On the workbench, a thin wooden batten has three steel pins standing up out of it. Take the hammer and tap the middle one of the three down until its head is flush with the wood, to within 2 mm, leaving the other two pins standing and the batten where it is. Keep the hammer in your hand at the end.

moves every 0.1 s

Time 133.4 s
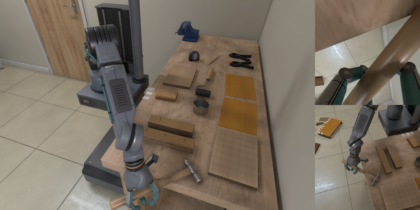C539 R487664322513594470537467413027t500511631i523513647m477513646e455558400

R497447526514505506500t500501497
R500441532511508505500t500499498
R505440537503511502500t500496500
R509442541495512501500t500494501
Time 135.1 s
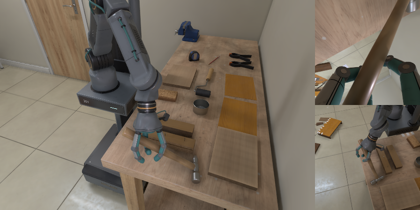C539 R492631344501585448529450418026t500510623i523513647m477513646e456529429

R506494509480492504500
R506493510480492505500
R506493509480492505500t500501499
R507492509479492506500t500501498
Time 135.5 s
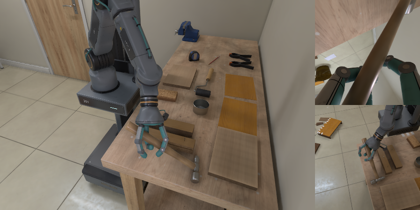C539 R493629346502574433537437431026t500511623i523513647m477513646e458527434

R508492508479492506500t500501498
R509492508480492507500t500501498
R509492508480492507500t500501498
R508492508481492508500t500501498
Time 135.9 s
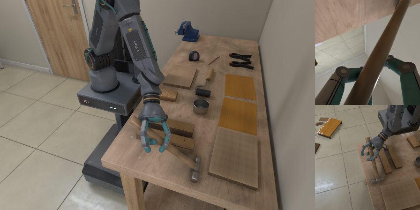C539 R496626348503556417548427452027t500512620i523513647m477513646e462528436

R508491509481492509500
R508491509481491509500
R509492509482492509500
R506494506487494507500
